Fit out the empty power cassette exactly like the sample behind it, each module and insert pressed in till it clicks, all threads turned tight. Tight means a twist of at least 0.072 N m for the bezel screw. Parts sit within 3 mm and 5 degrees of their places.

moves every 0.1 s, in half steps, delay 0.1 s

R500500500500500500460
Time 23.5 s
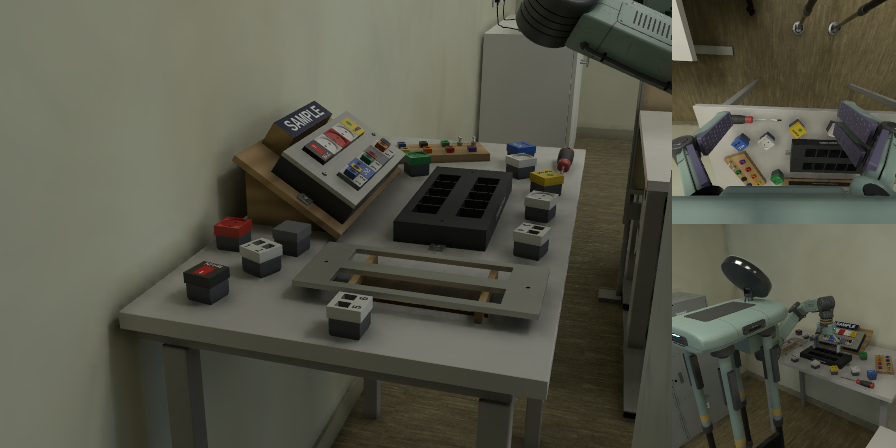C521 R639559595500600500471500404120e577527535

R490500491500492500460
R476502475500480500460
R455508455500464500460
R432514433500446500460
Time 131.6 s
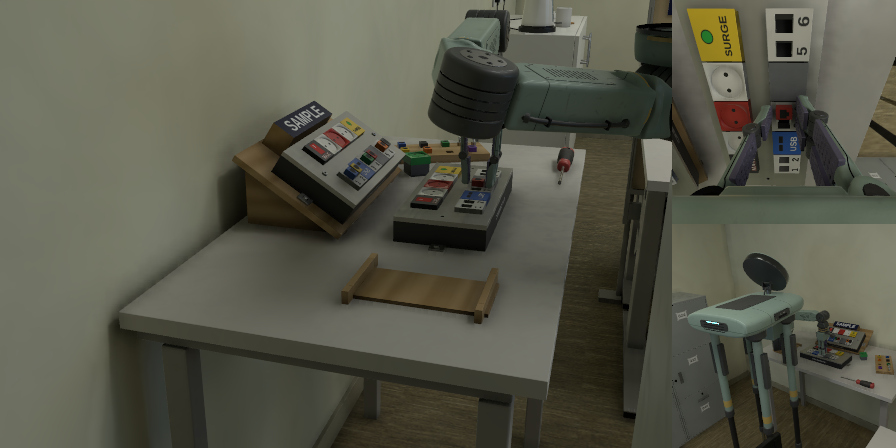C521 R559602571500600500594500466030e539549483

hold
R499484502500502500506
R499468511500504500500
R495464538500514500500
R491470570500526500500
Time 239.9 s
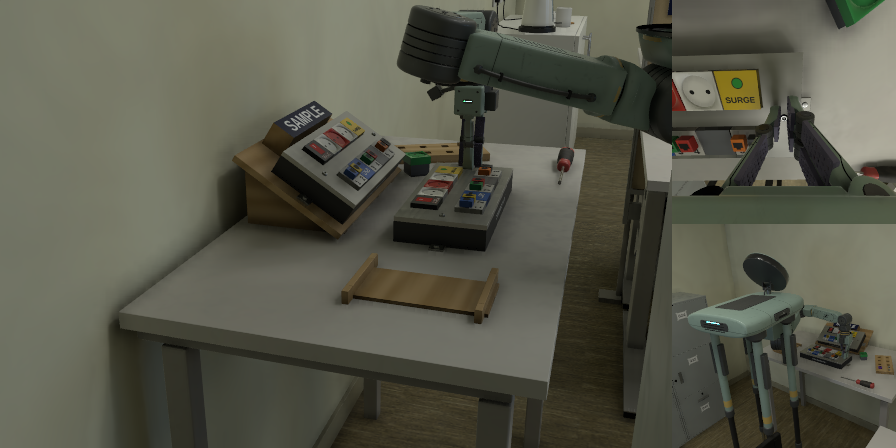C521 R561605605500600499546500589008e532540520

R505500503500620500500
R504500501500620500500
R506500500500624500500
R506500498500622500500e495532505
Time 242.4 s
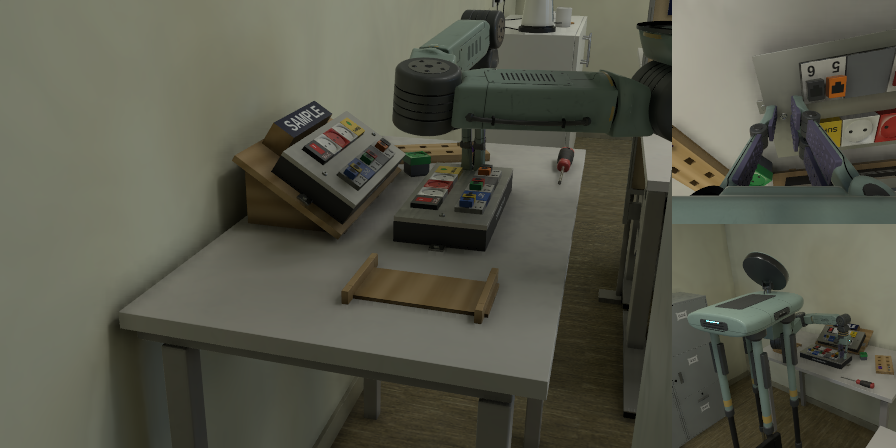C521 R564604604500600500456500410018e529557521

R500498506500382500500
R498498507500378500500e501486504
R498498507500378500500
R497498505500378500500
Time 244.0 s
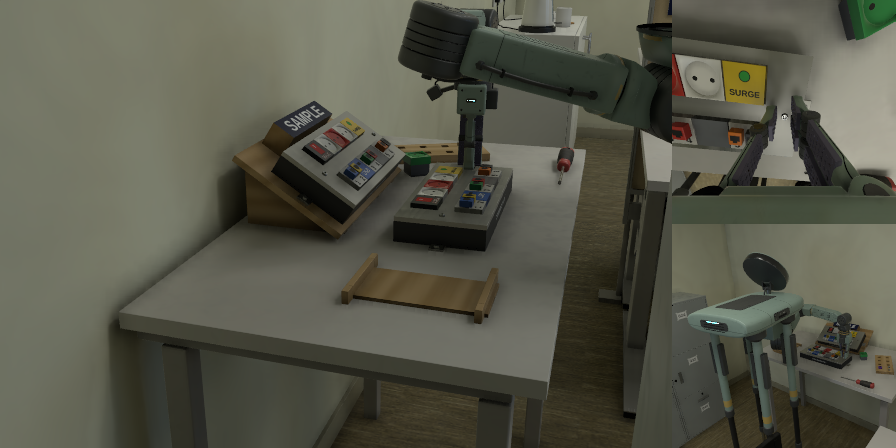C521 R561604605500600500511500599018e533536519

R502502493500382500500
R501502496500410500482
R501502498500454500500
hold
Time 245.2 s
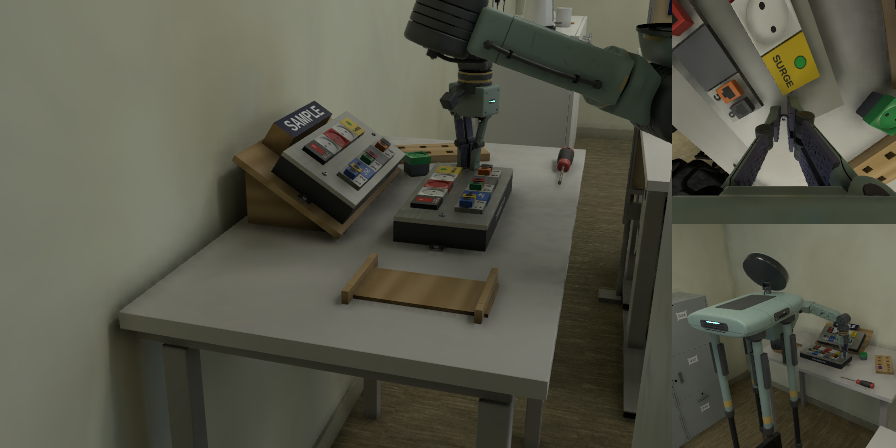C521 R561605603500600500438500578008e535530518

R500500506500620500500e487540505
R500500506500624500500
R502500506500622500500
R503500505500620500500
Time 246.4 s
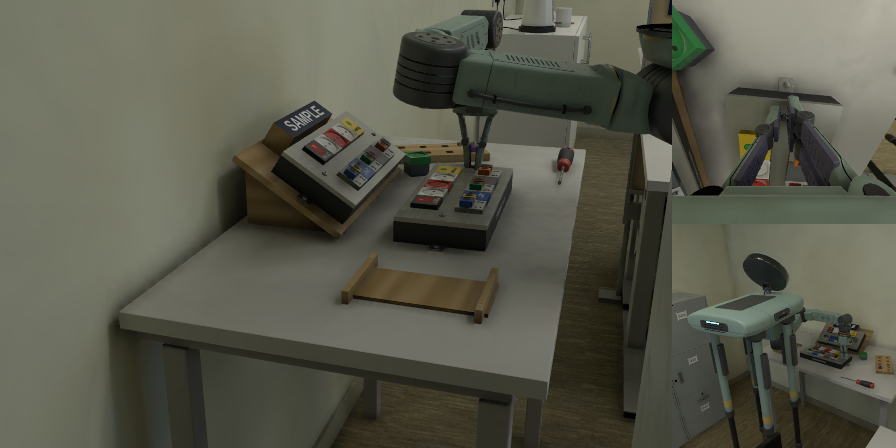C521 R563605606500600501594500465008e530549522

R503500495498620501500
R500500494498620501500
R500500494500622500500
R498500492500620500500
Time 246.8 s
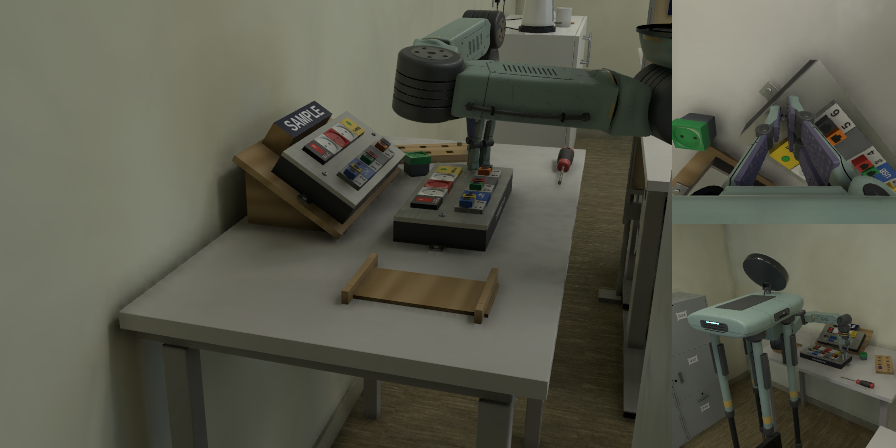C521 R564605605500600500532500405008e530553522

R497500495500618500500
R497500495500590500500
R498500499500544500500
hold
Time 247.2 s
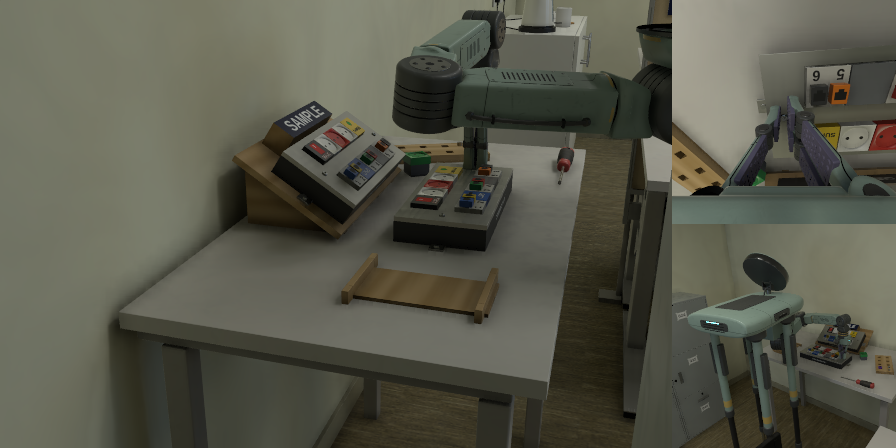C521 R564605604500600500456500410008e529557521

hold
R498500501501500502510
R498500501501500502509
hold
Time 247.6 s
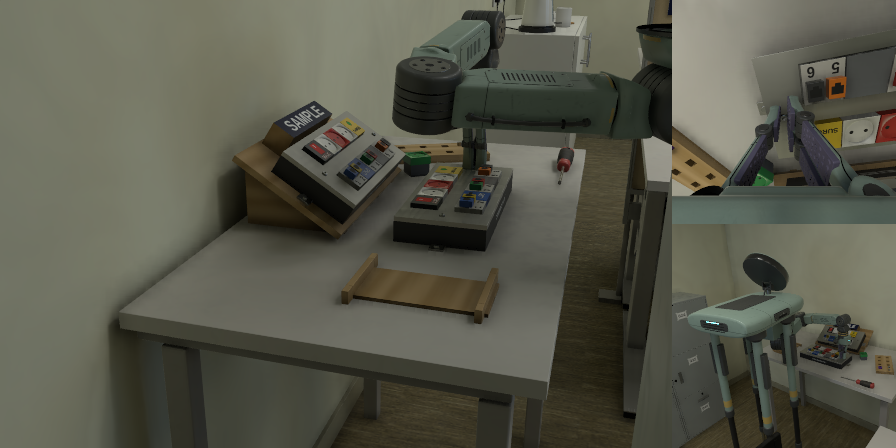C521 R564605604500600500450500413009e529557521

hold
R500502500500492500500
R501500502500452500500e499500504
R503500505500410500500
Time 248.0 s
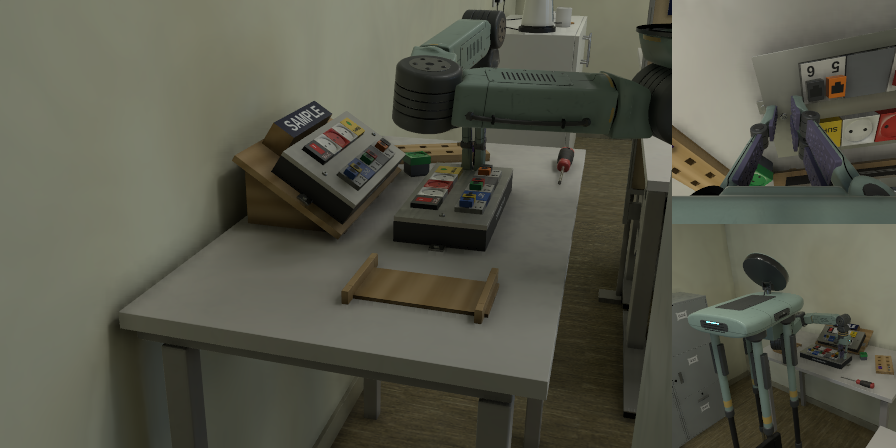C521 R564604604500600500452500412017e529556521

R502498508500386500500
R500498506500380500500
R497498505500380500500
R497498505500380500500
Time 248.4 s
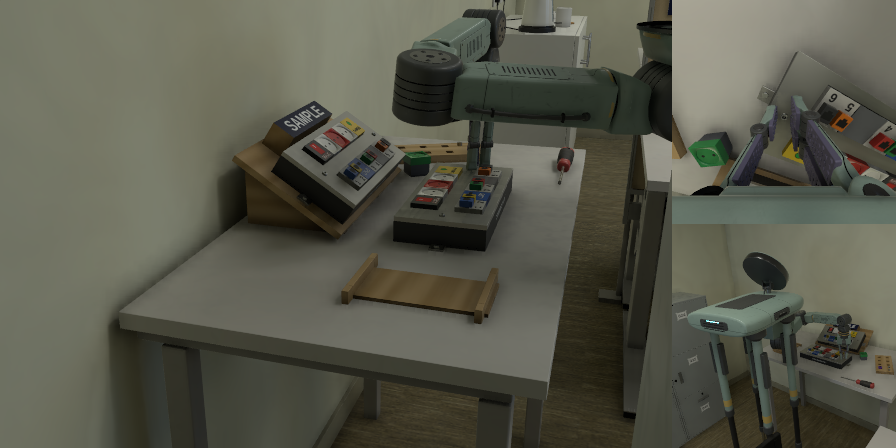C521 R564604605500600500525500403017e530553522

R495500505500376500500
R495500503502380499500
R492500502502380499500
R492498500500376500500e503484495
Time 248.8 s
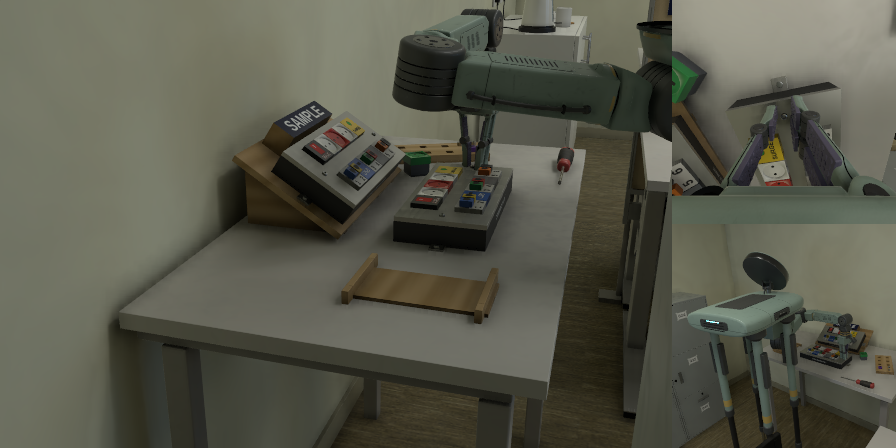C521 R563604606500600500591500458017e530548522

R494500500500376500500e505478497
R495500497500378500500
R495500495500380500500
R495498495500378500500e506474492
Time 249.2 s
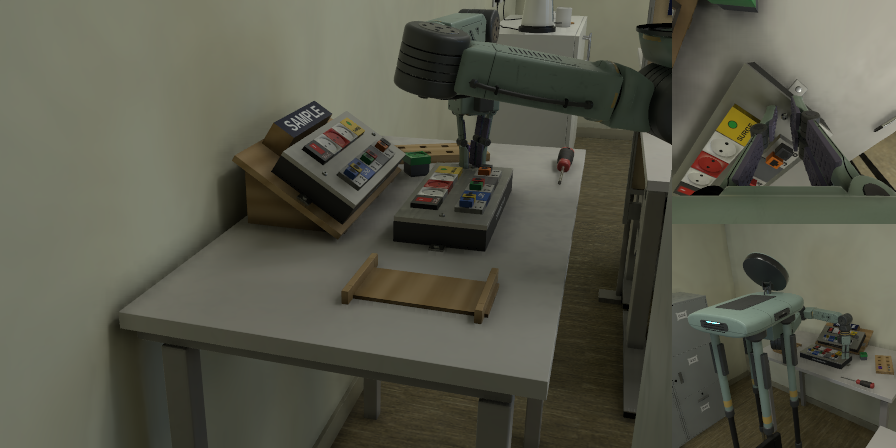C521 R562604606500600500589500545017e531543521

R497500495500380500500
R498500494500380500500
R498500494500380500500
R500502494500380500500e509472494
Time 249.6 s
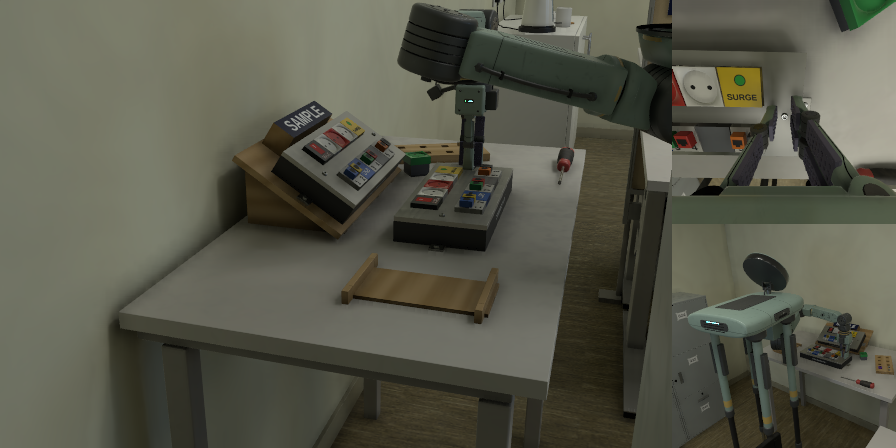C521 R561604605500600500521500598017e533537519

R502504493500384500500
R503502495500394500483
R501502498500434500500
R501500498500474500500
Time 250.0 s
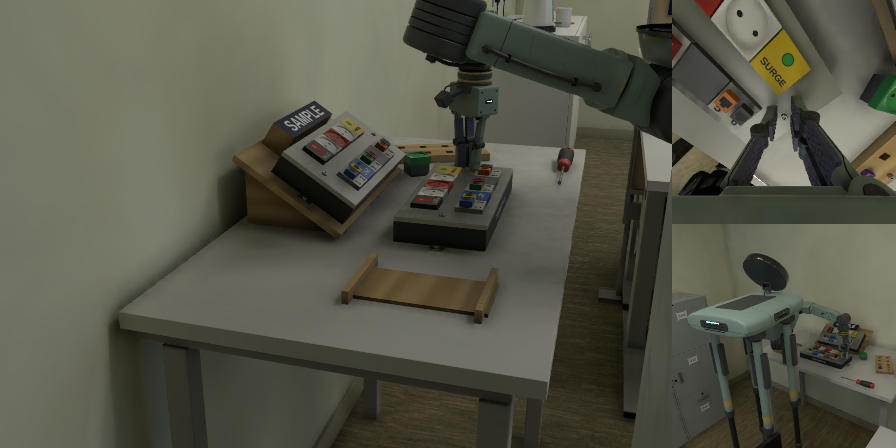C521 R561604603500600500442500581016e535530518

R500500500500496500500
hold
hold
R500500500500508500500
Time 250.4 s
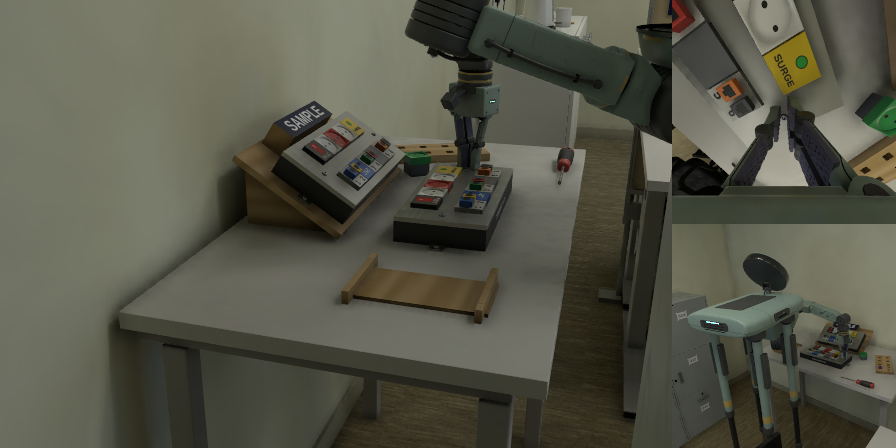C521 R561605603500600500432500574008e535529518

R498500501500548500500
R497500503500590500500
R497500505500614500500e487540505
R500500506500618500500
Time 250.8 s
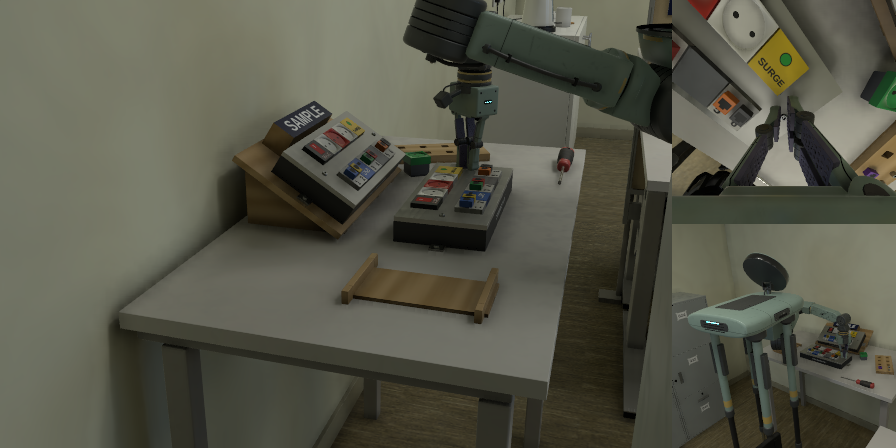C521 R561605604500600500461500592008e534532518

R502500506500620500500
R502500506500622500500
R503500505500624500500
R503500505500622500500
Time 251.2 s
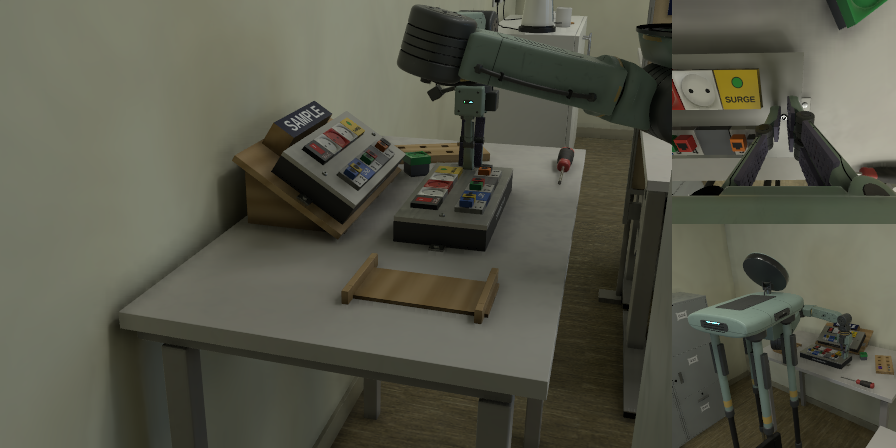C521 R561605605500600500545500589008e532539520

R505500503500620500500e494530508
R504500501500620500500
R506500500500620500500
R506500498500620500500
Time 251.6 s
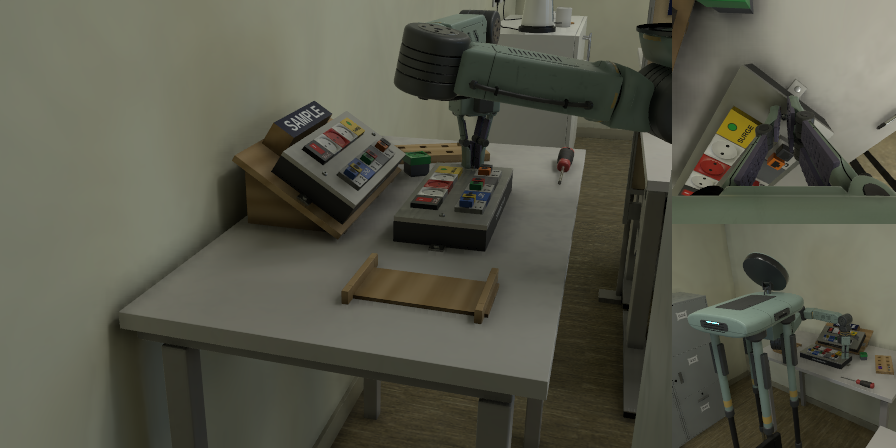C521 R562605606500600500598500520008e531545521

R506500498500624500500
R505500497498624501500e495530503
R505500495498620501500
R503500495500620500500
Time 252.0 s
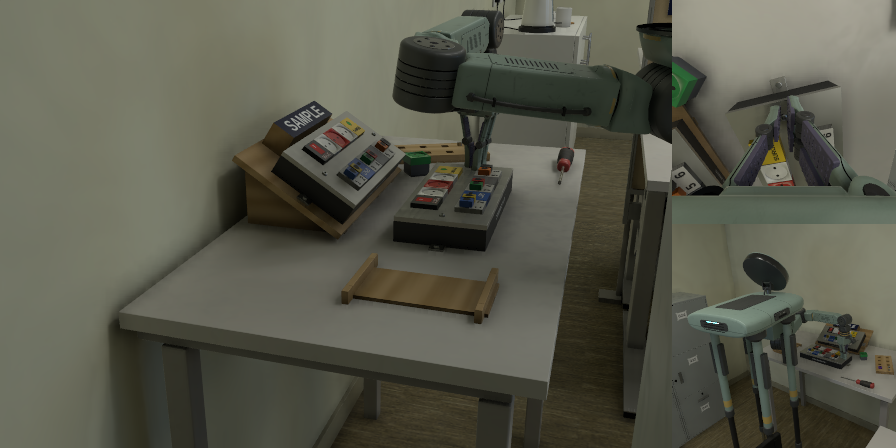C521 R564605606500600500577500436008e530551522

R502500493500622500500
R500500494498620501500
R498500494498618501500
R498500494500608500500e500522500
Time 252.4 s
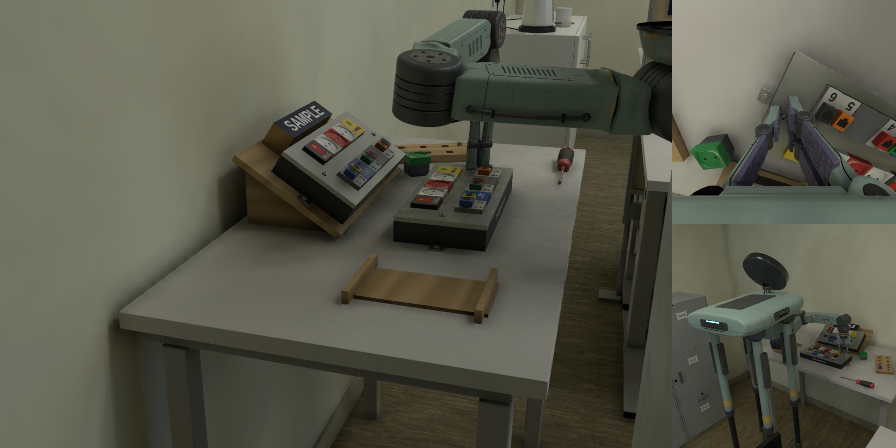C521 R564605604500600500500500400008e529555522

R499500496500570500500
hold
hold
R500500500500500500500
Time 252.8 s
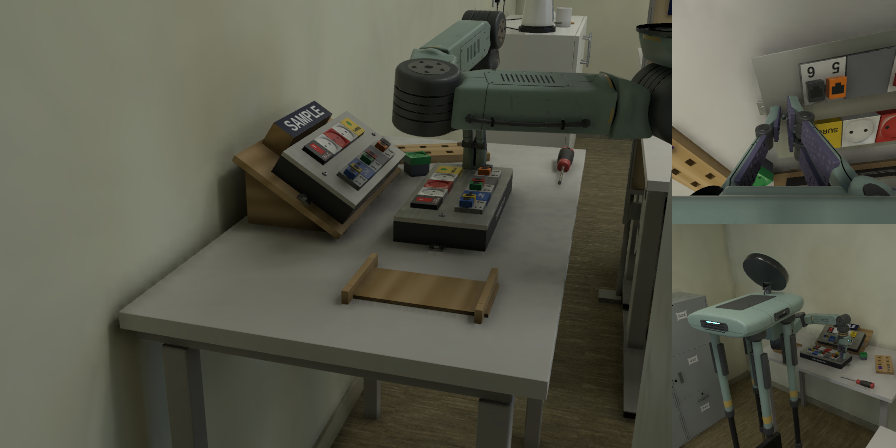C521 R564605604500600500451500413008e529558521

hold
R500500500500500500510
hold
hold
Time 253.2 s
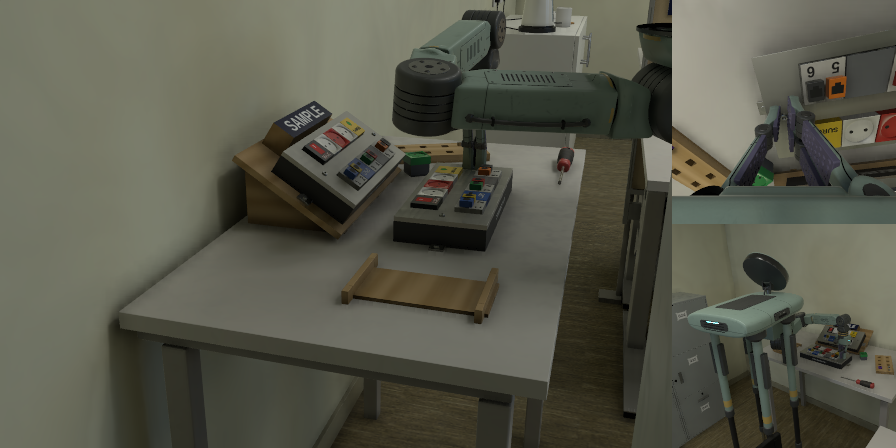C521 R564605604500600500451500413011e529557521

hold
R500502500500494500500
R501502502500462500500
R501500504500426500500
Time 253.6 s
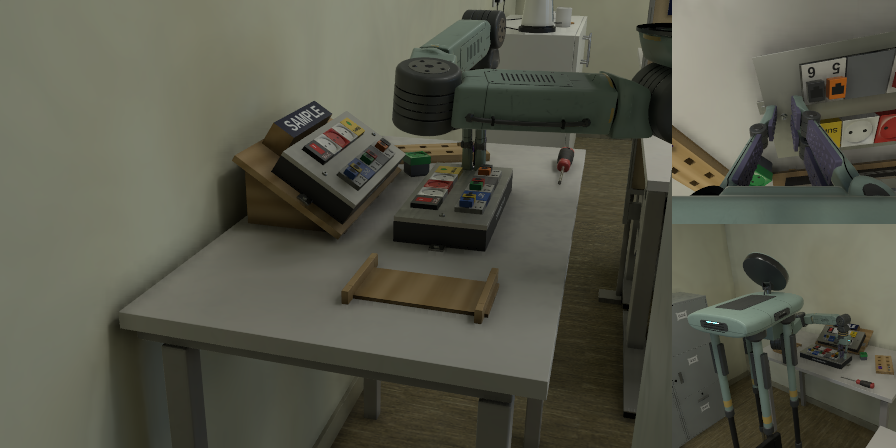C521 R564604604500600500454500411018e529557521

R500500506500398500500
R500498506500384500500
R498498507500380500500
R498498507500378500500
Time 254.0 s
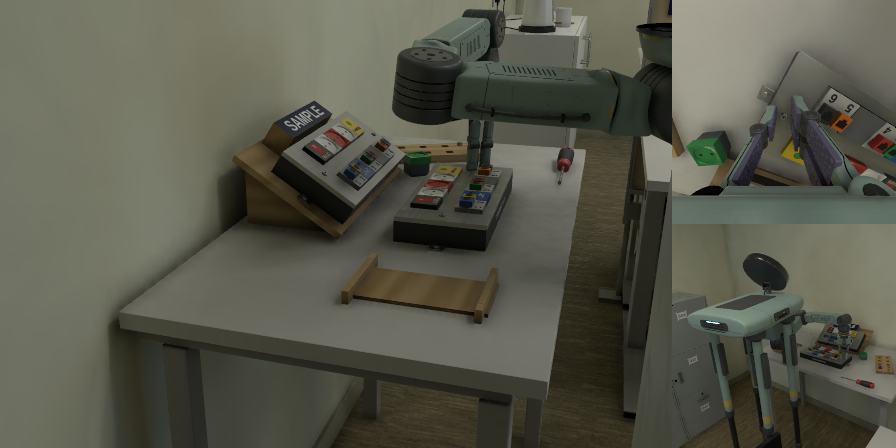C521 R564604605500600500528500404018e530553522

R495500505500378500500e502482499
R495500503500378500500
R494500502500380500500
R494498502501378502500e503478495
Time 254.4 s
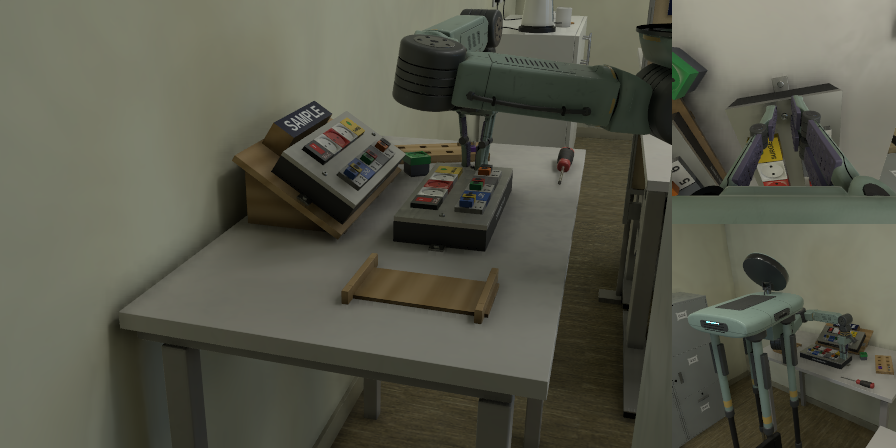C521 R563604606500600499592500461018e530549522

R494500500501380502500
R493500498500380500500
R493500498502378499500
R495500495502378499500
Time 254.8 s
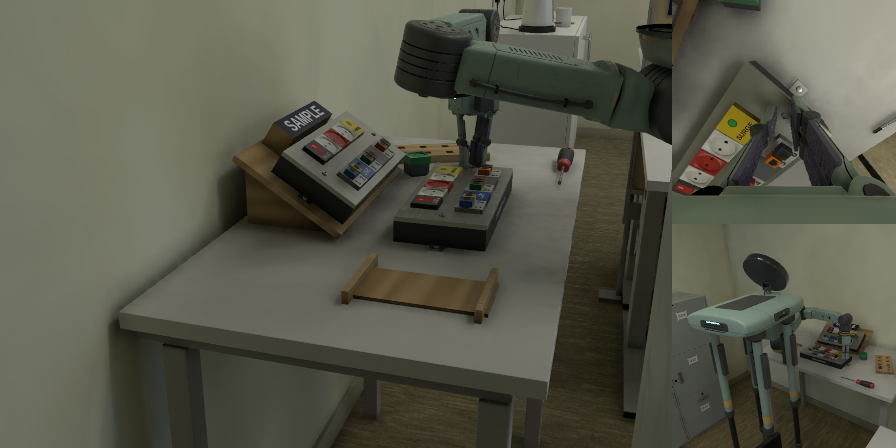C521 R562604606500600500588500547018e531544521

R497500495500378500500e506474490
R498500494500380500500
R498500494500380500500
R500502492500380500500
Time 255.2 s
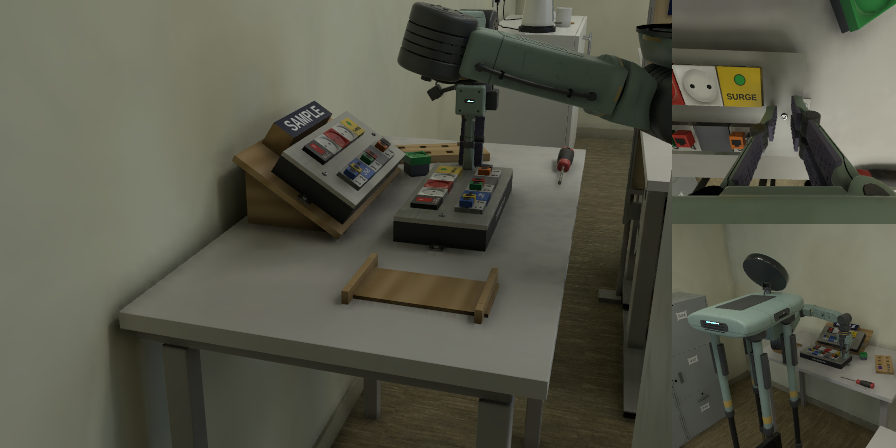C521 R561604605500600500519500598018e532538519

R500502494500396500500e507476496
R501502496500416500482
R501502498500454500500
R500502500500484500500
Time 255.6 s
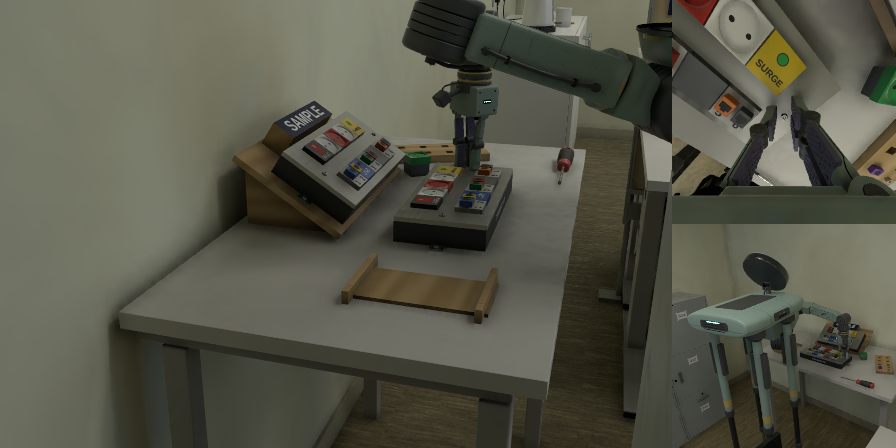C521 R561604604500600500452500588016e534532518

hold
hold
R500500500500500500500
hold
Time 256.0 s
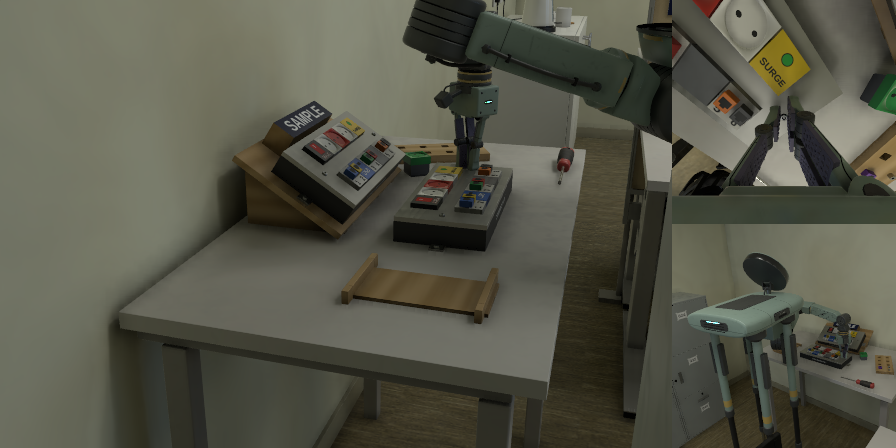C521 R561605604500600500449500586008e534531518

hold
R500500500500506500500
R501500502500538500500
R499500502500574500500
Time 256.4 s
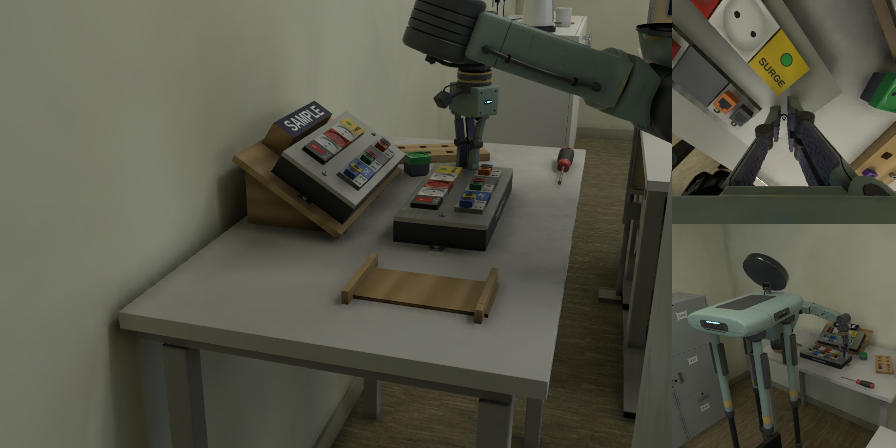C521 R561605604500600500454500589008e534531518

R499500504500600500500
R500500506500616500500
R502500506500622500500
R503500505500624500500e490540509
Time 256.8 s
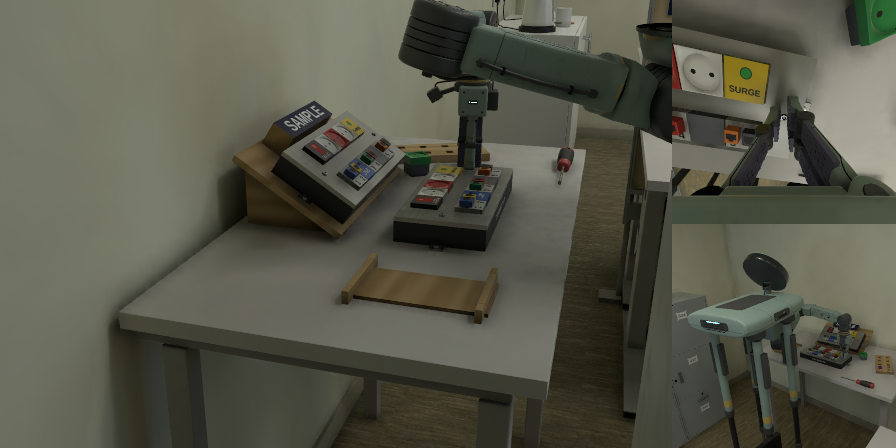C521 R561605605500600500526500597008e533536519

R503500505500622500500
R505500503500620500500
R505500503500620500500
R506500500500622500500
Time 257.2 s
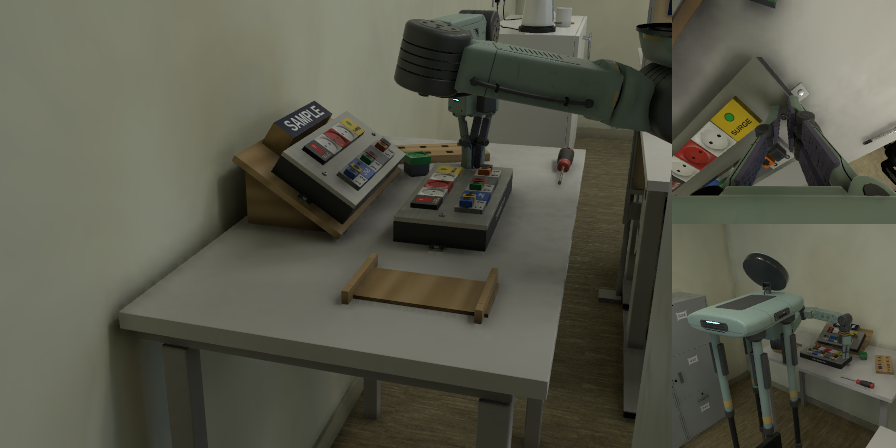C521 R562605606500600500592500540008e531543521

R506500498500620500500
R506500498500620500500
R505500497498622501500e495530505
R505500495498620501500
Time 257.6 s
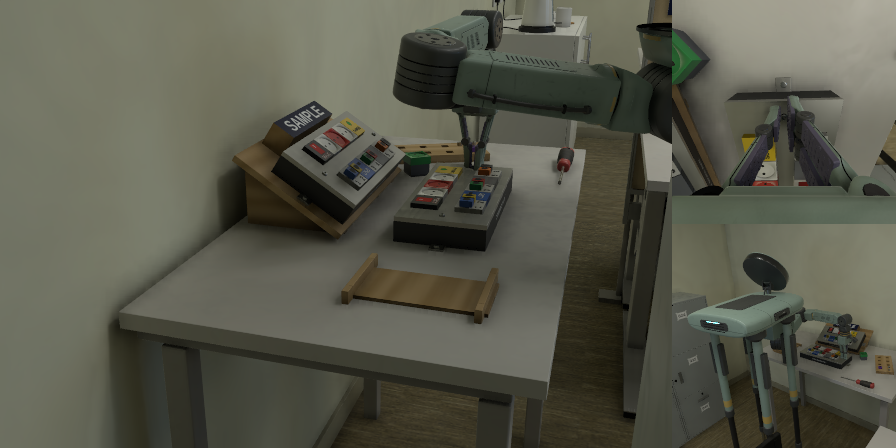C521 R563605606500600500589500454008e530548522

R503500495500620500500
R502502493500620500500
R500502494500624500500
R500502494498620501500
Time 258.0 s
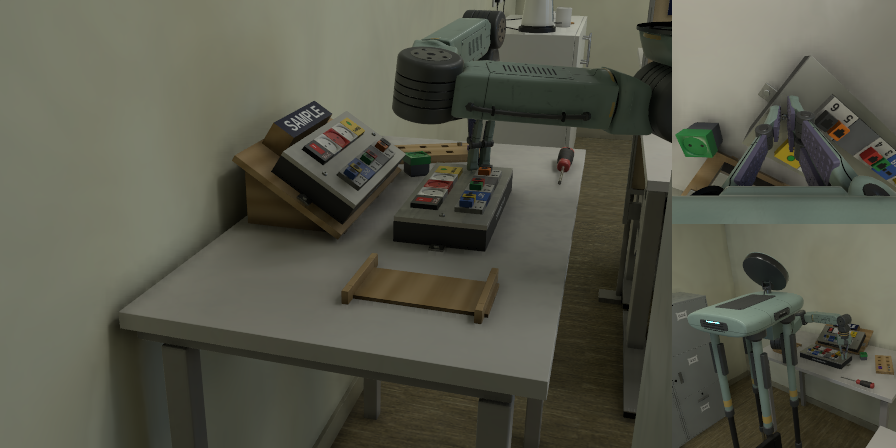C521 R564605605500600501521501402008e530553522

R498502494498606501500
R499500496500582500500
R499502498500548500500
R499502498500518500500e501510502
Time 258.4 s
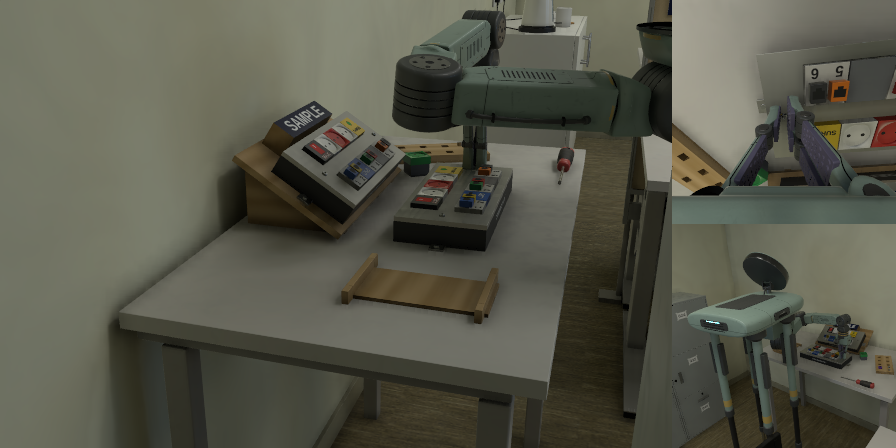C521 R564605604500600500454500411008e529556521

hold
hold
R500500500500500500510
hold
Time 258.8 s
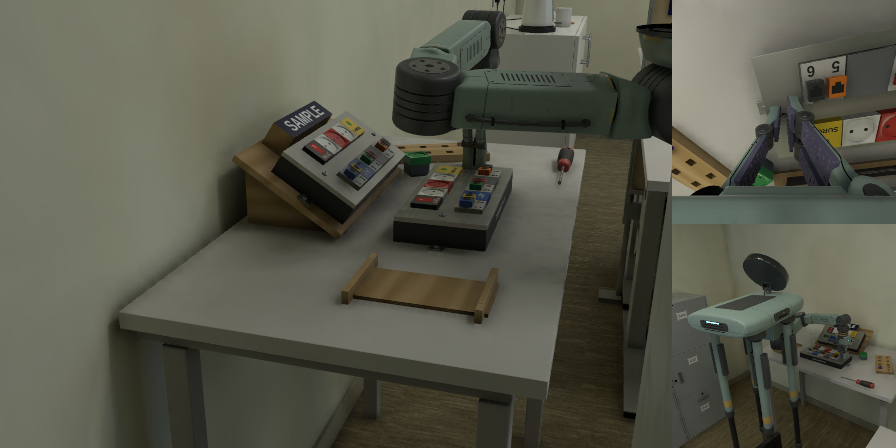C521 R564605604500600500450500413007e529557521

hold
R500500500
hold
hold
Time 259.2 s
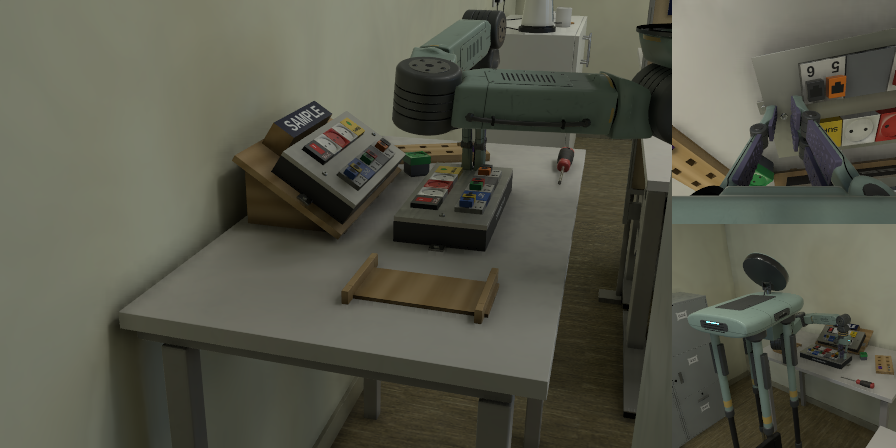C521 R564604604500600500450500413017e529557521

hold
hold
R500482500e501472496
R502460499e505442495
R505434495e507438494
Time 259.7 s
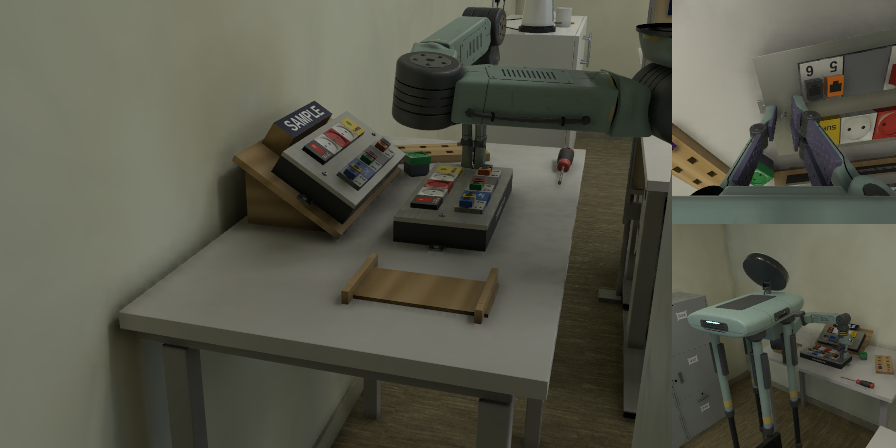C521 R564602604500600500450500413018e529555521

R511420485e510442489
R524412465e517420471
R540412446499500498540e522422457
R551420433499500498540
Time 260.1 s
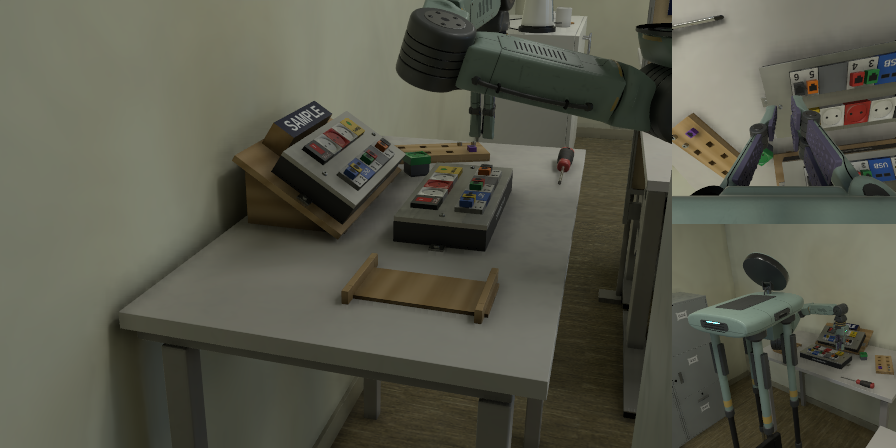C521 R568585599499600501450500413018e532540518

R552438429498500499540
R541458442498500501540
R529472460498500501540
R515484480498500499539
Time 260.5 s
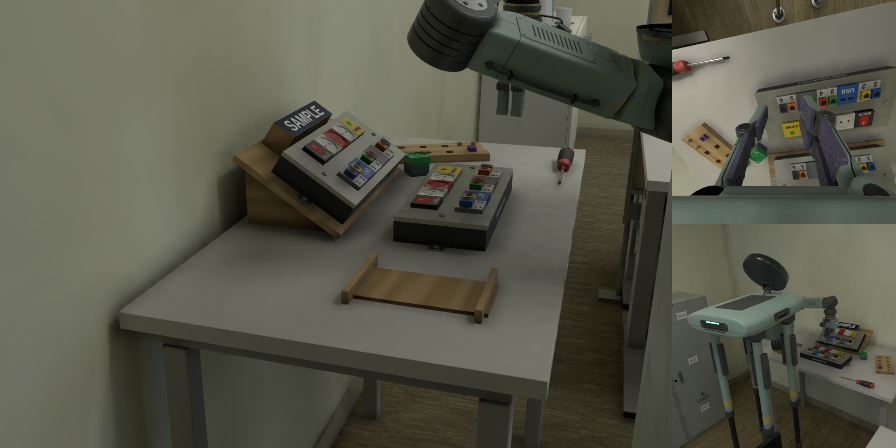C521 R577573586499600501450500413046e535531508

R508492490
R503498495499500498500
hold
hold
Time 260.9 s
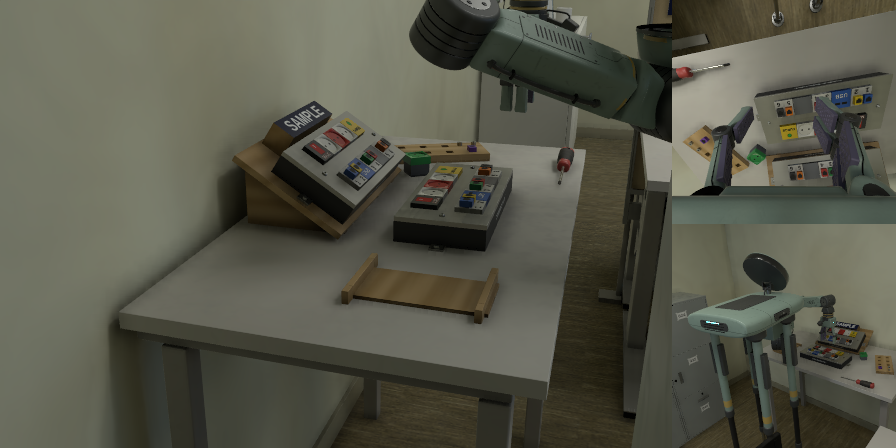C521 R579571583500600500450500413080e536530507

R500500500
hold
hold
hold
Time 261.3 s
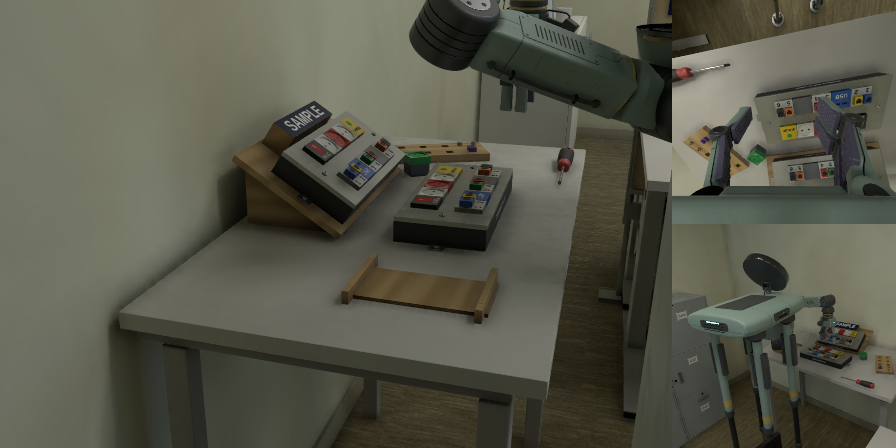C521 R579571583500600500450500413080e536531506

hold
hold
hold
hold
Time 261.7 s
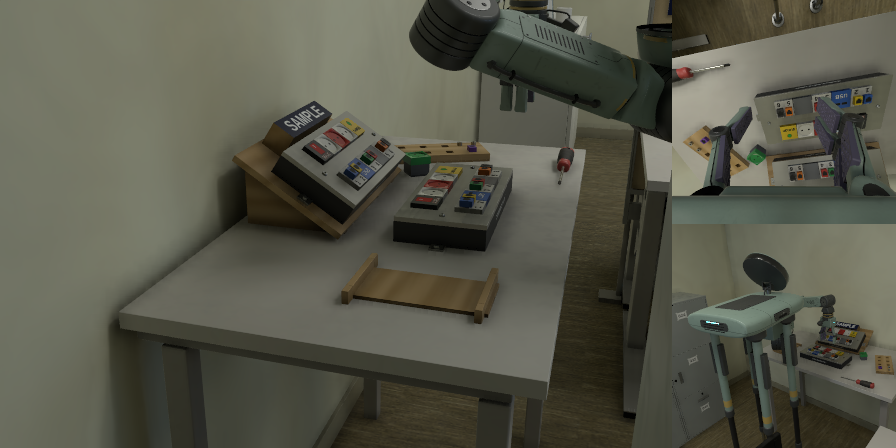C521 R579571583500600500450500413080e536531506

done
